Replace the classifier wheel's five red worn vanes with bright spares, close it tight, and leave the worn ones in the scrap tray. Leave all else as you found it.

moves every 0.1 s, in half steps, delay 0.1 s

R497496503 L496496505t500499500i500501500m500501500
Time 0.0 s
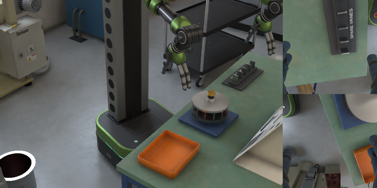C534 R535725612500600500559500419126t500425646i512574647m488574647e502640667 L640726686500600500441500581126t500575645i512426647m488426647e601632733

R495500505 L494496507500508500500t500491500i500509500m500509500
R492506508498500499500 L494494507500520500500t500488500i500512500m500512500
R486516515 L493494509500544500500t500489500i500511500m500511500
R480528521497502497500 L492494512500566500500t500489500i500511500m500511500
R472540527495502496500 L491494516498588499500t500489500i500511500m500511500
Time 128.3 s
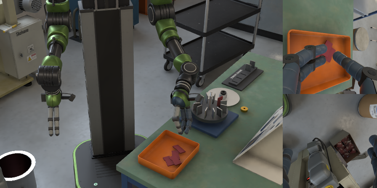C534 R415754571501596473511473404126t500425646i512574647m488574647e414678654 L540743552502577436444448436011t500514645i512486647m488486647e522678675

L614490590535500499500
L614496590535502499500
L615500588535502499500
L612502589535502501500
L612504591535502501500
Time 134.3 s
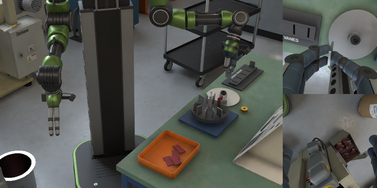C534 R415754571501596473511473404126t500425646i512574647m488574647e414678654 L599740655505599509447510416000t500508645i512493647m488493647e520678675

L402480388498490501500
L402480388498490501500
L404478388498490499500
L405478386496490499500
L406480389496492501500
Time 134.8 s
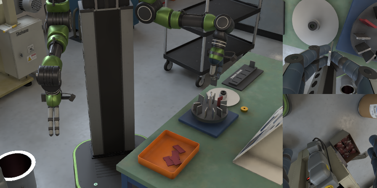C534 R415754571501596473511473404126t500425646i512574647m488574647e414678654 L578736630504599510453511412000t500508645i512493647m488493647e508677682

L409484394498492501500
L423490410498492501500
L441500430
L466518457
L484534481498498501500
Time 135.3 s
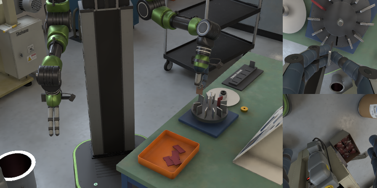C534 R415754571501596473511473404126t500425646i512574647m488574647e414678654 L560733609504599510458510410000t500508645i512493647m488493647e512677687

L495544496
L500542500
L499530502t500486494i500512494m500513494
hold
hold
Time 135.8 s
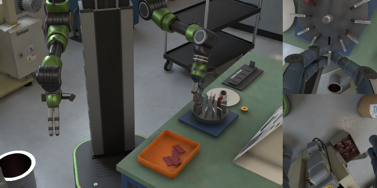C534 R415754571501596473511473404126t500425646i512574647m488574647e414678654 L558741607503600509459509409000t500508645i512493647m488493647e513677687

hold
hold
L501500502
L504502507502500499500
L506504510
L506506510502498499500
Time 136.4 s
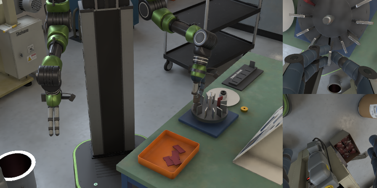C534 R415754571501596473511473404126t500425646i512574647m488574647e414678654 L559742607504599509459510409000t500509645i512493646m488493647e513677687

L504508509502498499500
L502510509
L502512507
L501512504
L499512502
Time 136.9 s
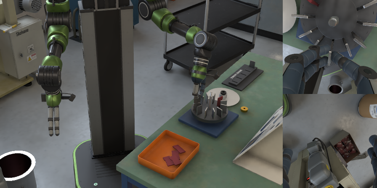C534 R415754571501596473511473404126t500425646i512574647m488574647e414678654 L560744608504599511460512409000t500509645i512493646m488493647e512677687

L499512502
L500514500
L499514502
L499514502
L499512502
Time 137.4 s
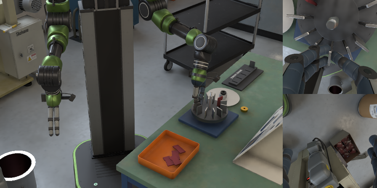C534 R415754571501596473511473404126t500425646i512574647m488574647e414678654 L560747608504599511460512409000t500509645i512493646m488493647e513677686

L499512502
L499512502
L499512502
hold
hold
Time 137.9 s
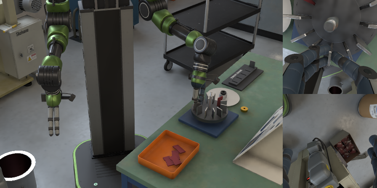C534 R415754571501596473511473404126t500425646i512574647m488574647e414678654 L560749608504599511460512409000t500508645i512493646m488493646e513677686

hold
L499500502t500489495i500510496m500510495
L499496502t500496498i500504498m500504498
L499494502t500501500i500499500m500499500
L499492502t500502500i500498500m500498500
L499480502t500503500i500497500m500497500
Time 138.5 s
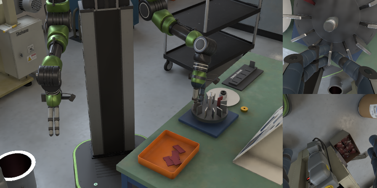C534 R415754571501596473511473404126t500425646i512574647m488574647e414678654 L560749608504599511460512409001t500510645i512492647m488492647e513677686

L499466502
L503440503498496499500m500498500
L510420503498488499500i500498500m500498500
L526416505498470499500t500501500
L542428507498450499500
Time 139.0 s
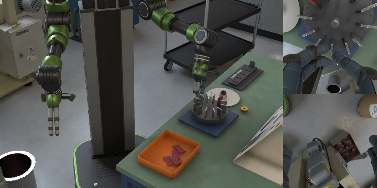C534 R415754571501596473511473404126t500425646i512574647m488574647e414678654 L561736608504599510466511406007t500513645i512488647m488488647e512677687

L559454510496430499500m500499500
L572478510496414499500
L580502512498404499500
L582516510498402499500
L572534510498412499500
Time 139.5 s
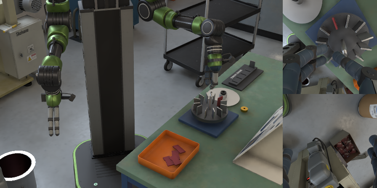C534 R415754571501596473511473404126t500425646i512574647m488574647e414678654 L574731610498600509520509402008t500513645i512488647m488488647e512677685

L558546508500428500500
L538550506501454498500
L520542503501476498500
L508526502
hold
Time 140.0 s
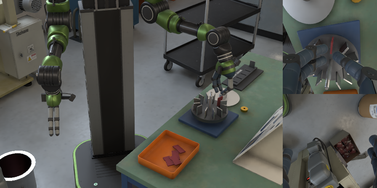C534 R415754571501596473511473404126t500425646i512574647m488574647e414678654 L584740611494600507558509419008t500513645i512488647m488488647e515678681

L499502502
hold
hold
L498516501500498500500
L498532501
L498542501
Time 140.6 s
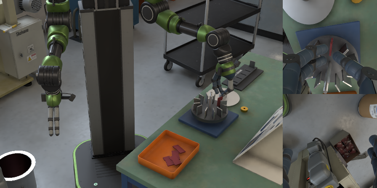C534 R415754571501596473511473404126t500425646i512574647m488574647e414678654 L584742611495600507558509419008t500513645i512488647m488488647e515678681

L499540502t500496500i500504500m500504500
L499528502i500505500m500505500
Lt500496500i500505500m500505500
Lt500496500i500505500m500505500
L499498504t500498499i500502499m500502499
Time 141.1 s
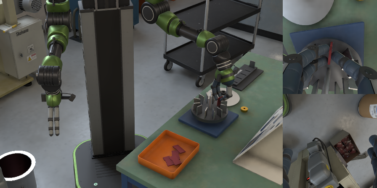C534 R415754571501596473511473404126t500425646i512574647m488574647e414678654 L584749611495600507559509419002t500510645i512491647m488491647e516678680

L499486504t500492496i500506497m500506497
L499470502t500486493i500511495m500510495
L500442500t500485492i500512494m500512494
L498422499
L494414490498504499500t500486493
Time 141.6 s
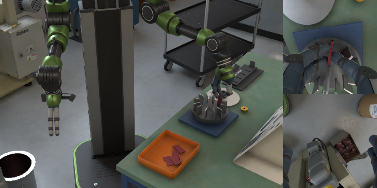C534 R415754571501596473511473404126t500425646i512574647m488574647e414678654 L584745611495600507559509419000t500508644i512493646m488492646e515678681

L486422475492512500500
L472446443482526499500
L460474412471538498500
L449500386464548494500
L443518376459552491500
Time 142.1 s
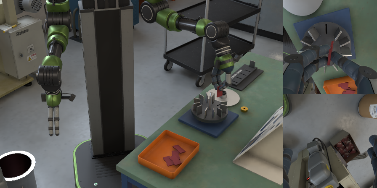C534 R415754571501596473511473404126t500425646i512574647m488574647e414678654 L580731602496600499548501412000t500508644i512493646m488492646e515678681

L433528374458554488500
L425534380456554486500
L413536387455554481500
L405536395456554478500
L394536404457552476500
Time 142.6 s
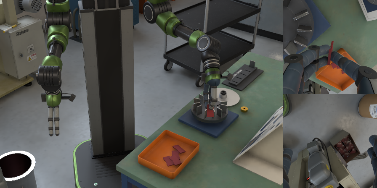C534 R415754571501596473511473404126t500425646i512574647m488574647e414678654 L566736575499596471509471405000t500508644i512493646m488492646e518678680

L385536412458550474500
L378536423459546470500
L377536428459544468500
L380536438463540469500
L393536443467534470500
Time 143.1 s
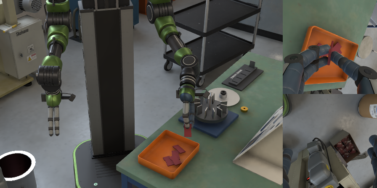C534 R415754571501596473511473404126t500425646i512574647m488574647e414678654 L541744555502583444467447422000t500508644i512493646m488492646e521678678

L420534459475524477500
L447536473483516485500
L472546488491510493500
L488554497
L498556501498502499500
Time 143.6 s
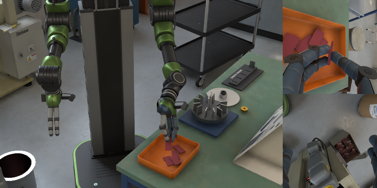C534 R415754571501596473511473404126t500425646i512574647m488574647e414678654 L525752546503571430446442439000t500508644i512493646m488492646e523678669

L501548502
L501530502
hold
hold
hold
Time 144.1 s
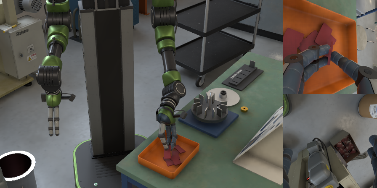C534 R415754571501596473511473404126t500425646i512574647m488574647e414678654 L525761546503571429445442440000t500508644i512493646m488492646e524678663

Lt500490496i500510496m500509496
Lt500497499i500503499m500503499
Lt500501500i500499500m500499500
L499496502t500502500i500498500m500498500
L500484508t500503500i500497500m500497500
L498468514t500503500i500496500m500496500
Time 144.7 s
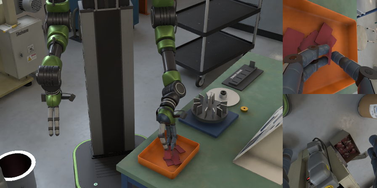C534 R415754571501596473511473404126t500425646i512574647m488574647e414678654 L525761546503571429445442440002t500510645i512491647m488491647e524678663

L499454518
L502440521
L514424525502500499500
L531412529504500499500t500501500i500499500m500499500
L558412545509500498500t500502500i500499500m500499500
